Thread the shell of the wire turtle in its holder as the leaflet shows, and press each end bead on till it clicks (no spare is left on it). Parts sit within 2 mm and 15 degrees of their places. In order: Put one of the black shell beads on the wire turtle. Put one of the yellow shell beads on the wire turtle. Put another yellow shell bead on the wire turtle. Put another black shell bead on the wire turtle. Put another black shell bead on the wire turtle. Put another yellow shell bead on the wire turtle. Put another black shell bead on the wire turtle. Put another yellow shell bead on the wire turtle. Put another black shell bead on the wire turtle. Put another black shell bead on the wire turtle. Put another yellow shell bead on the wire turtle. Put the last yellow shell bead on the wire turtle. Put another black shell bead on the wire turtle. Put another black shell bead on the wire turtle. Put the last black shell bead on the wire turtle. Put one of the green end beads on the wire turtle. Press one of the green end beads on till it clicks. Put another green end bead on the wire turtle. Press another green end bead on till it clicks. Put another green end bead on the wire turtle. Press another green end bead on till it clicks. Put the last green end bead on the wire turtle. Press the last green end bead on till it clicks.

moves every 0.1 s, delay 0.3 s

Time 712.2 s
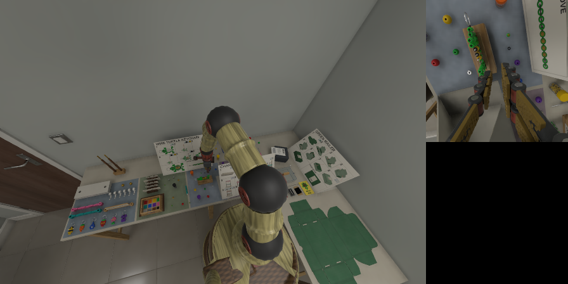C552 R491747379500600500503500600016e509583337

R556519529501532499500
R551525522501528499500
R541531515501522499500
R529535509501515499500
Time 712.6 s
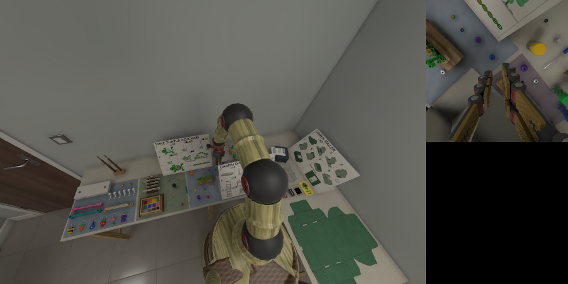C552 R511749395500600499548501588016e522588345

R518532504501509499500
R508525500501504499500
R502514499
hold
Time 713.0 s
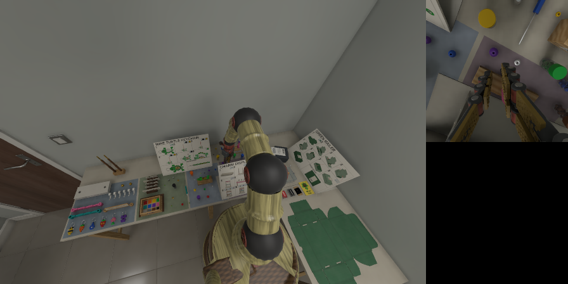C552 R528761403500600499574501568016e532600353

R499499499
hold
hold
hold
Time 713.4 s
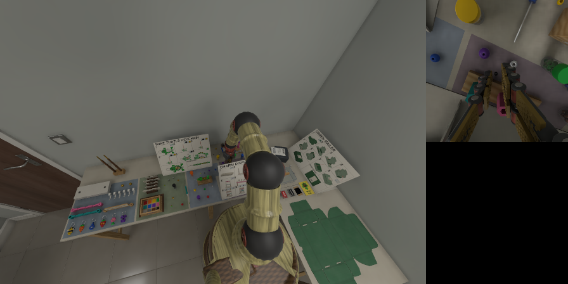C552 R530769403501600499576500565016e533606355

hold
hold
R499499498
hold
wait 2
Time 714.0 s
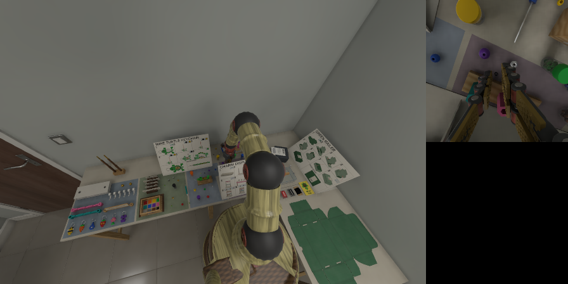C552 R530769403501600500576500565016e533606355

R500500500
R499502500
R499507500
R500510499
R501510499
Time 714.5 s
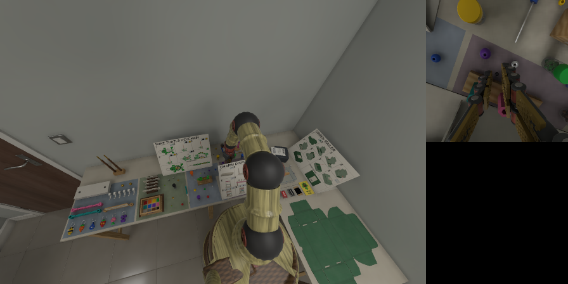C552 R530769403501600500576500565016e533606355

R500506499
R500502499
hold
hold
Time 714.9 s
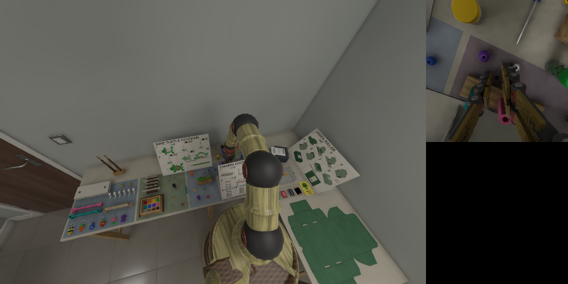C552 R530773403501600499576500565016e533610356

R500500498500500500492
hold
hold
hold
R500500499500500500493
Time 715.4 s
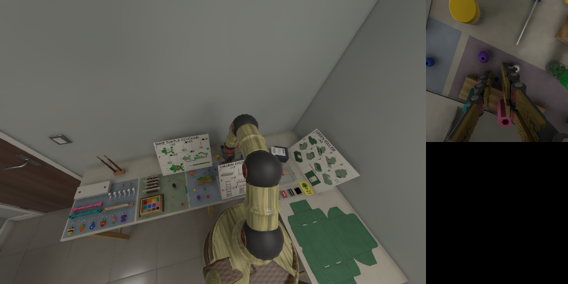C552 R530774403501600500576500565016e533610357

hold
hold
R500499499500500500497
hold
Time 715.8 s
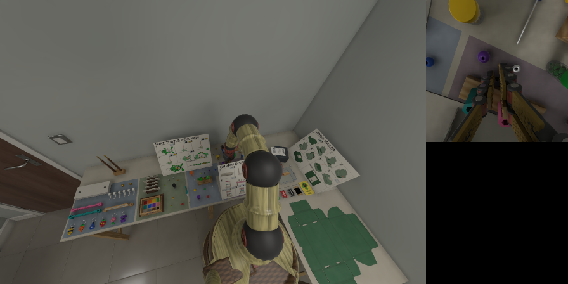C552 R530774403501600500576500565008e533611357

hold
R500487499
R499475499
R494460499501498500500
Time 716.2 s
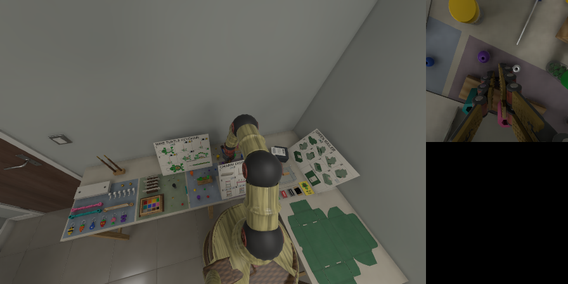C552 R530774403501600499576500565007e533611357

R487455495500494500500
R471458489500485500500
R456467482499477500500
R446477475499471500500
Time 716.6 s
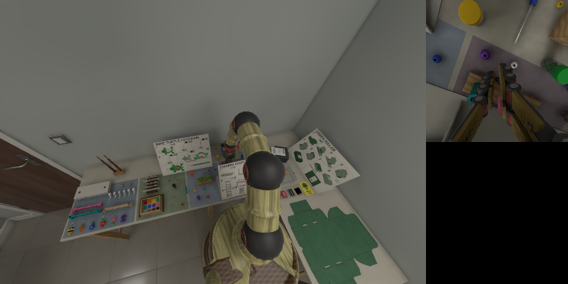C553 R529766403501600500575500566007e532603354

R444483471499468500500
R447489465499467500500
R451492461499467501500
R457495458499469501500
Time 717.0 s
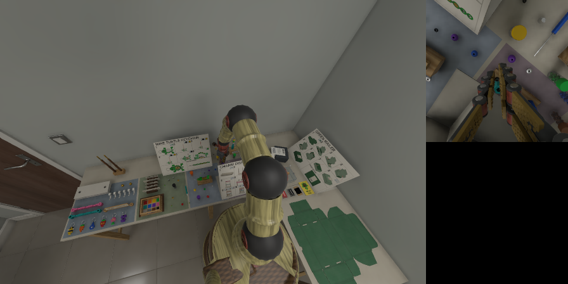C552 R514752397501600500554499584007e523591347

R463496459499472501500
R471498462499475501500
R477500466499479501500
R484500475500485501500
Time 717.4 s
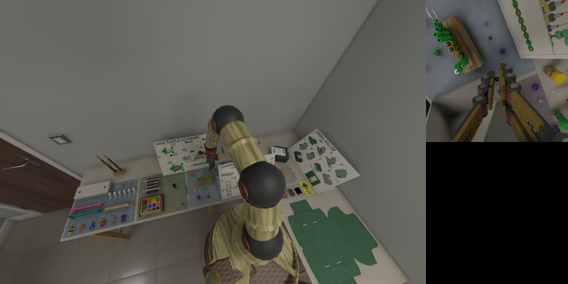C552 R495749383501600500512500599007e510585339

R490500482499490501500
R496500490499495501500
hold
hold
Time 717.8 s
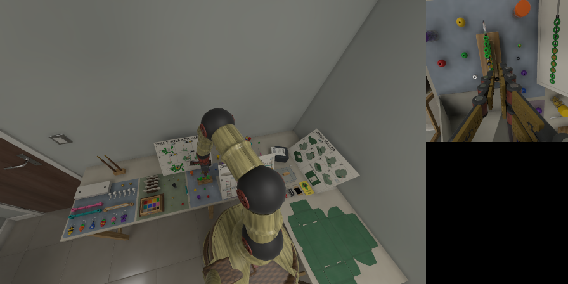C552 R484749370501600500483500598007e503583333

R501498500
hold
hold
hold
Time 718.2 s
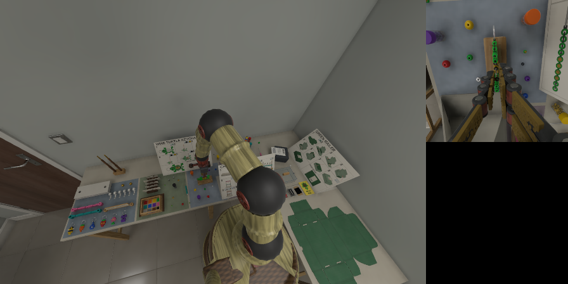C552 R483749367501600500478500598007e502583332

R502498499
hold
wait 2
R501503499
R501508499
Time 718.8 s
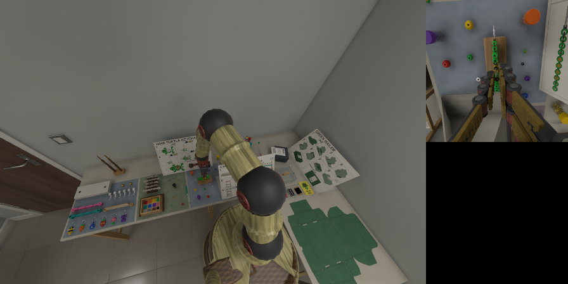C552 R483749367500600500478501598007e502583332

R502510498
R502507498
R502505498
R501505499
